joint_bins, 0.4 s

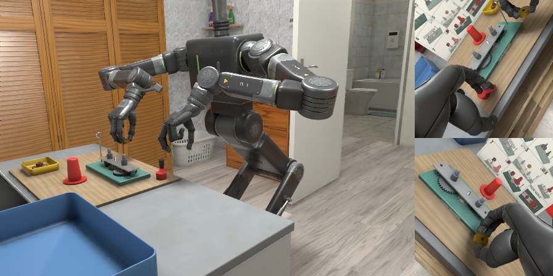R joints 80 36 -86 122 -139 81 -106, 447 -57 89, 0 0 -100, 97 24 0, 20, tips 15 31 123, 24 65 125, 6 65 125, -10 41 58, -21 41 53. L joints 54 61 -58 135 49 -71 41, 397 172 93, 0 0 -100, -88 47 0, 48, tips 15 -15 124, 24 -78 125, 7 -78 125, -10 -40 66, -22 -40 59. Torso joints 230. Base. Camera 996 966 361, -65 -72 -24, -74 68 -3

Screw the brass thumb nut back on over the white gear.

138 89 131 74 144 109 97 13 129 129 128 128 127 128 128 128 128 127 129 127 128 128 127 128 128 128 128 128 128 128 130 128 128 128 128 128 128 128 128 128 128 128 128 128 128 128 128 128 128 128
